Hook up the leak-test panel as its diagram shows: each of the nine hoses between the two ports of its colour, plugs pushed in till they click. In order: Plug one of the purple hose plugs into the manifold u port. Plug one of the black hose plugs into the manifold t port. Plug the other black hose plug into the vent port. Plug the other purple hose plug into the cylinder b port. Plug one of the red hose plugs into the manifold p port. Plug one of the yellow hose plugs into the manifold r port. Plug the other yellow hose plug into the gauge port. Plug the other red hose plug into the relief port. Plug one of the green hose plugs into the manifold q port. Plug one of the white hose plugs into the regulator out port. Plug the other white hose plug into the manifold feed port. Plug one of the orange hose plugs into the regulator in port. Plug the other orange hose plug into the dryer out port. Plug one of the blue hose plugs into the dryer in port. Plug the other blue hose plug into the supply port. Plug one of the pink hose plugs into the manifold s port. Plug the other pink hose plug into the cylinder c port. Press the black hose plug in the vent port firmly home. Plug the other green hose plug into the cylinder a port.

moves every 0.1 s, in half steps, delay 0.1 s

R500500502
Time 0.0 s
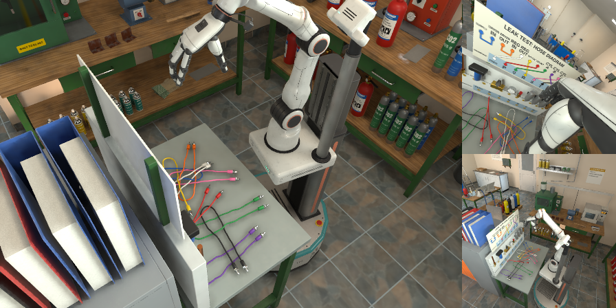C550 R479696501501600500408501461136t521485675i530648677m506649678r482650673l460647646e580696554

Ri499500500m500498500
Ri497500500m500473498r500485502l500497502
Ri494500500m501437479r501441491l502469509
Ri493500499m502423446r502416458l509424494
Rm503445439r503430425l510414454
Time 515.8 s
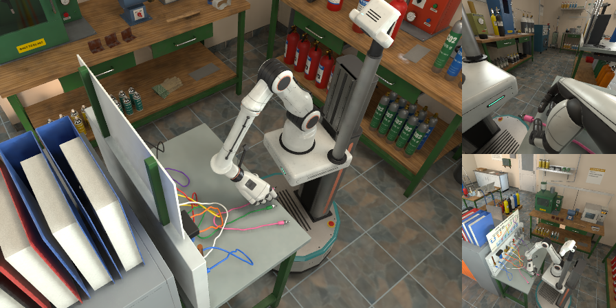C550 R547848488538585536569500428007t525546654i525587657m509562605r486557594l469555585e543710518

R503518504t499502499i500497499m499500500l501500500
R503516504t500509497i501491497m500500497r500501497l500500498
R503516504t500501500i500499500m500501500r500499500l500500499
R502508502t501506498i501495498m500500498r500500497l500500498
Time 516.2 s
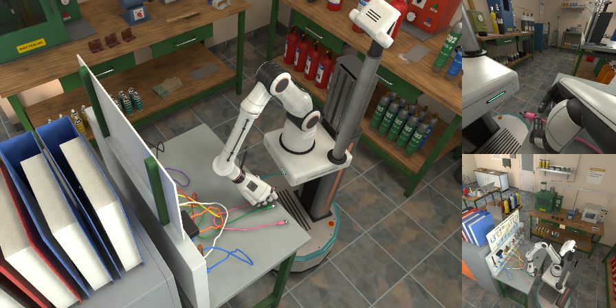C550 R548853489537585536569500428001t524550653i526583655m509561604r486558593l470556584e542712517

Rt500495503i499505503m500500503r500500502l500500502
Ri499504502
Rt499495502
hold
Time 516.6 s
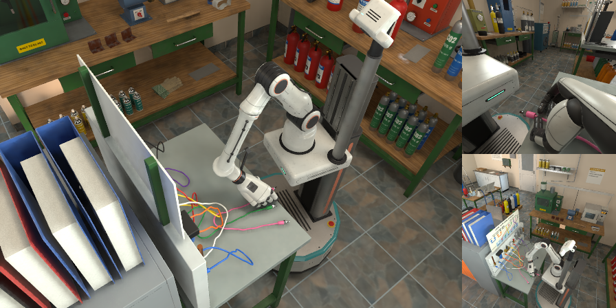C550 R549854489537585536569500428001t525550654i526584656m509561605r486557593l470556584e541712516

Rt499505500i500495500
hold
Rt500506500
Ri501495500
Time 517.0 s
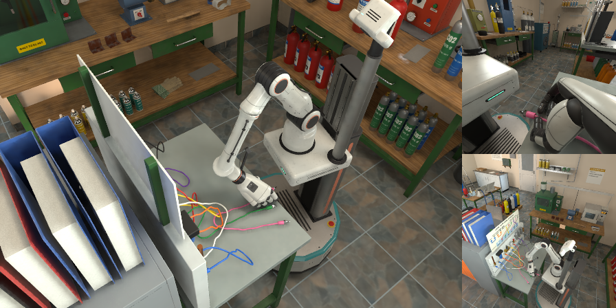C550 R549854489537585536569500428000t524552654i526582657m509561605r486557594l469556585e541712516

Rt500502500i501495500
Rt500503500i501495500
Ri500495499
Rt499503500i500495499
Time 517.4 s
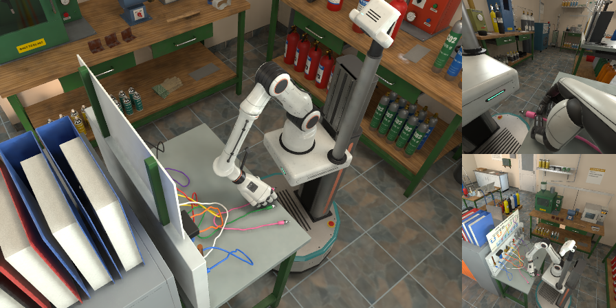C550 R548854489537585536569500428000t525556654i527577657m509561605r486557594l469556585e541712516

Rt499504500
Rt500499500i500499499
Rt500505498i501494497m500500499r500500499l501500499
R502502502t501510494i502489493m500500496r500500496l501500496
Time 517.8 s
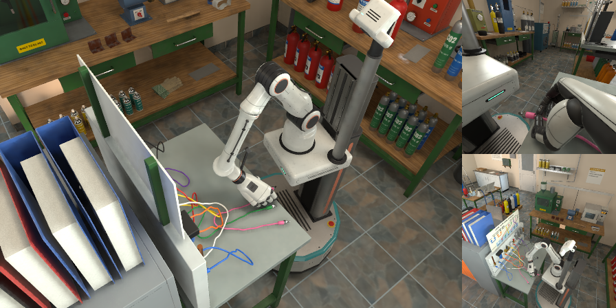C550 R548853489537585536569500428000t525556655i526576658m509561605r486557594l469556585e541712516

Rt502515492i503484491m500500495
Rm500500495r500500496l501501496
Rm500500495r500500496l501501496
Rm500500496r500500496
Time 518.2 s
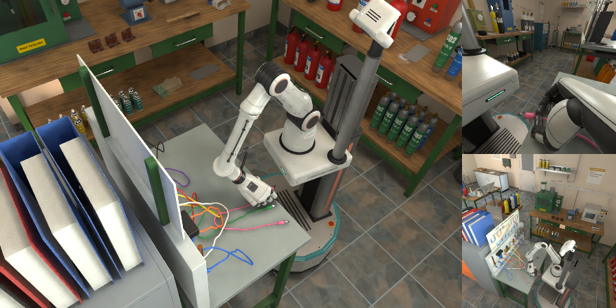C550 R549854489537585536569500428000t526556655i528575657m509561600r486557590l470556581e541712516

Rm500500496r500501496l500501497
Rm500500496r500501496l500501497
Rm500500496r499501496l500501497
Rm500500496r499501496l500501497
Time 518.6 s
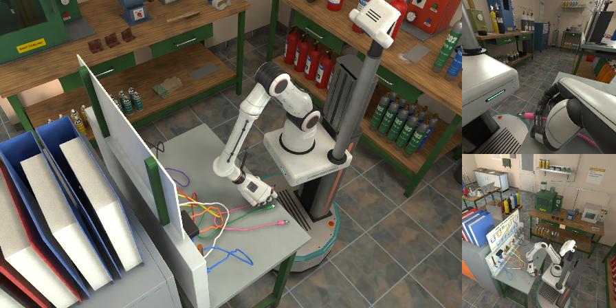C550 R549854489537585536569500428000t526556655i529574658m509562594r486558584l470558576e541712516

Rm500501497l500501497
Rr500502498l500501498
Rm500502498
R500492502r500502499
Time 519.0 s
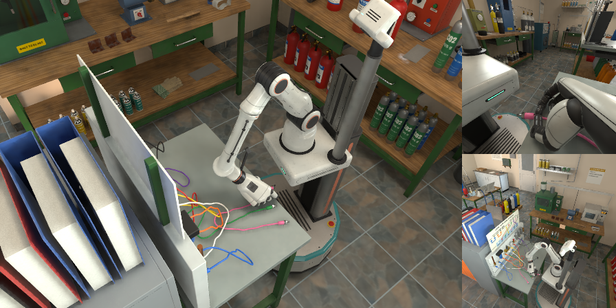C550 R549854489537585536569500428000t526556655i529574658m509562590r486559580l469559573e541712516

R500478502
R502468502t500512494i500489493r499502499
R502464502t499508496i499493495
R502472502
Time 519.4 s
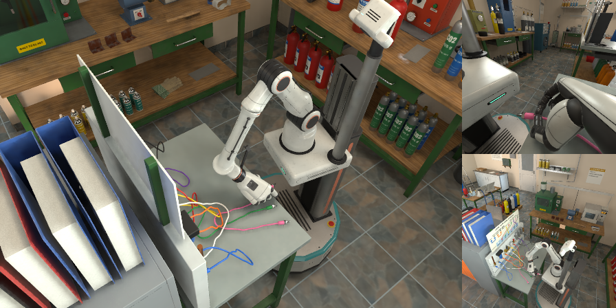C550 R548850489537586536569500428000t526556655i528574658m509564589r486561580l469559572e544710518

hold
hold
hold
hold
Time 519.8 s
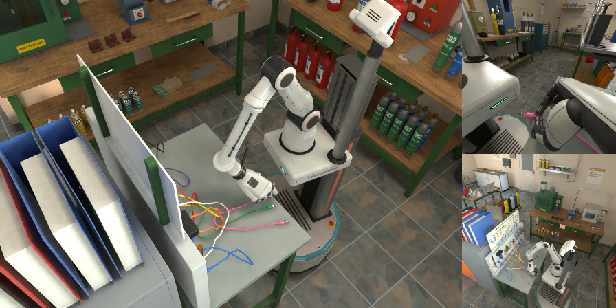C550 R549846489537586536569500428000t525556655i526575658m509564589r485562579l469559572e546708520

hold
hold
hold
hold
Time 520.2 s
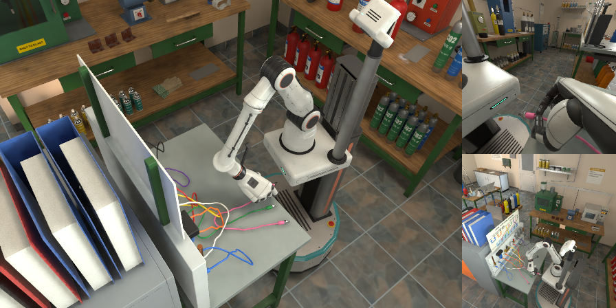C550 R549846489537585536569500428000t525556655i526575658m509564589r485562579l469559572e546708520

hold
hold
hold
hold
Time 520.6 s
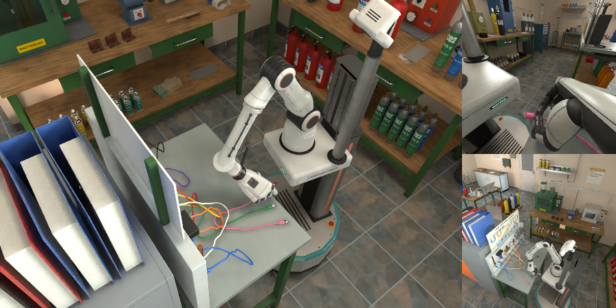C550 R549846489537585536569500428000t525556655i526575658m509564589r485562579l469559572e546708520

hold
hold
hold
hold
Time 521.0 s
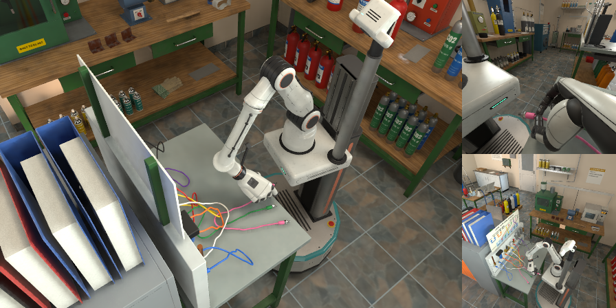C550 R549846489537585536569500428000t525556655i526575658m509564589r485562579l469559572e546708520

hold
hold
hold
hold
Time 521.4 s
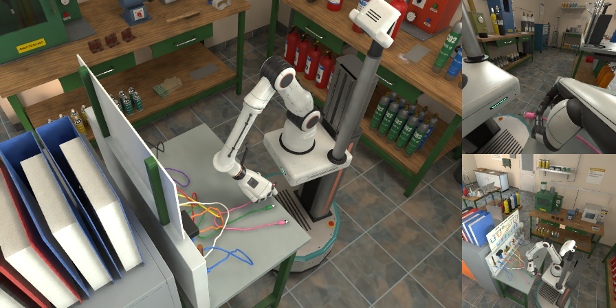C550 R549846489537585536569500428000t525556655i526575658m509564589r485562579l469559572e546708520

hold
hold
hold
hold
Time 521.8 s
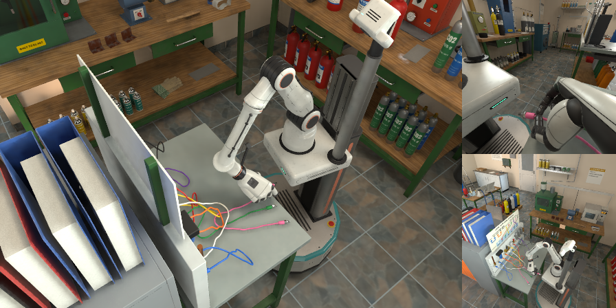C550 R549846489537585536569500428000t525556655i526575658m509564589r485562579l469559572e546708520

hold
hold
hold
hold
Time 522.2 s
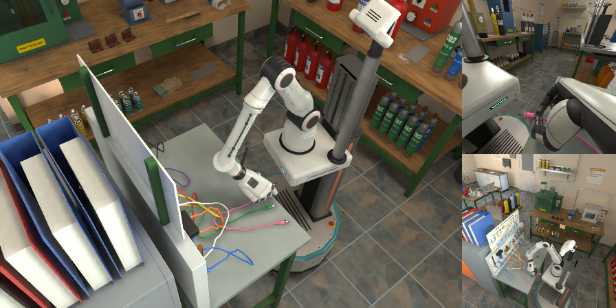C550 R549846489537585536569500428000t525556655i526575658m509564589r485562579l469559572e546708520

hold
hold
hold
hold
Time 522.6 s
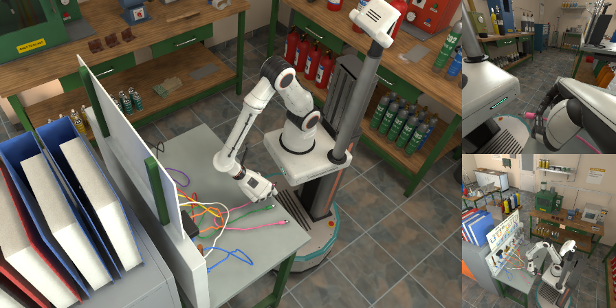C550 R549846489537585536569500428000t525556655i526575658m509564589r485562579l469559572e546708520

hold
hold
hold
hold
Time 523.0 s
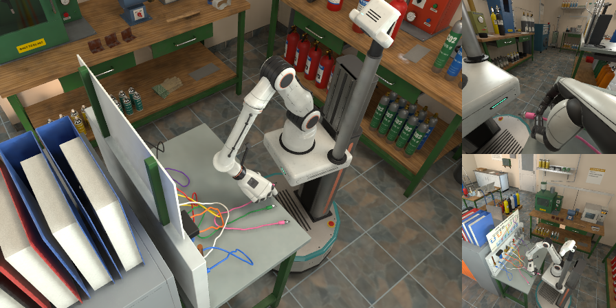C550 R549846489537585536569500428000t525556655i526575658m509564589r485562579l469559572e546708520

hold
hold
hold
hold
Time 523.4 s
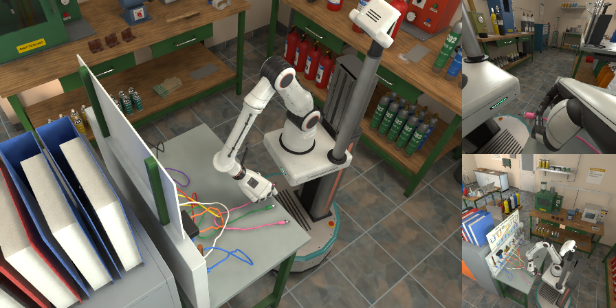C550 R549846489537585536569500428000t525556655i526575658m509564589r485562579l469559572e546708520

hold
hold
R484488516
R468478532
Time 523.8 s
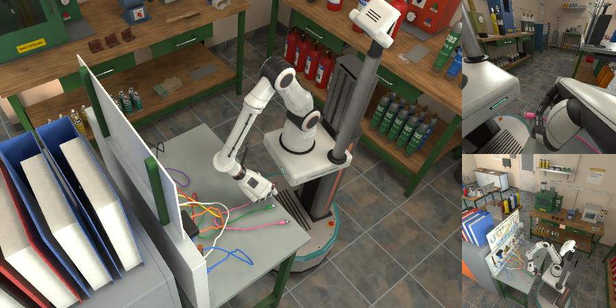C550 R549846489537585536569500428000t525556655i526575658m509564589r485562579l469559572e546708520

R456472545498498500500
R451468552500494500500t501509496i502490495
R449466552502492500500t501511495i502489494
R451468552502490500500t501512494i502488493
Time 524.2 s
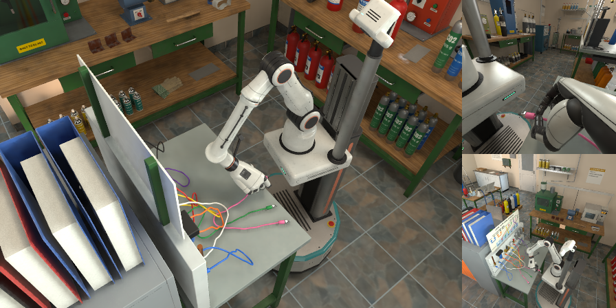C550 R539841498537586536570499429000t525556655i526575658m509564589r485562579l469559572e545707525

R451466554502488500500t502514493i503486492
R452466556502486500500t502515492i503485491
R454466559502486500500t502516491i503484490
R456466561502486500500
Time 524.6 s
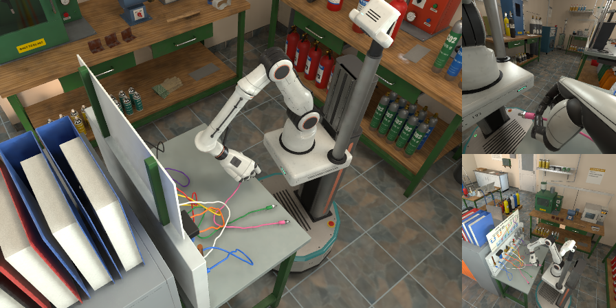C550 R528833509534586538576499435000t525556655i527575658m509564589r485562579l469559572e544706530

R458468557502486500500
R458466559504486501500
R460468559504486501500
R460468559502486500500
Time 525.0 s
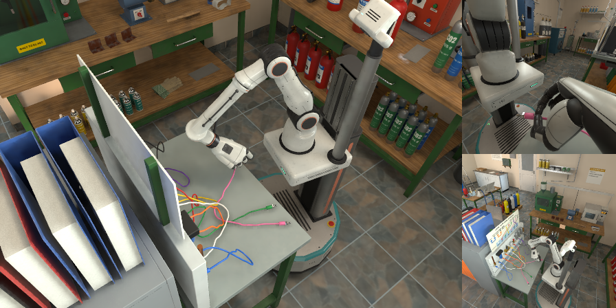C550 R518826522530586541581499442000t526556655i529574658m509564589r485562579l469559572e544706534

R460466559502486500500
R460466559502486500500
R460466559502486500500
R462466560502486500500
